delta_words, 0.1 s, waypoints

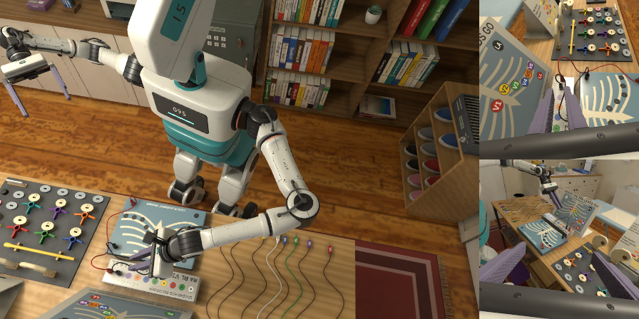R -630 793 711, 50 44 -75, -83 0 -56, 128. L -295 956 233, -73 69 -2, -3 0 100, 20. Base. Camera 1145, 2 84 53, 100 -2 0

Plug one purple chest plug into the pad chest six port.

R right 1 L right 41 up 10 away 6 tipaway 1 ccw 5 tipright 5 B500500500
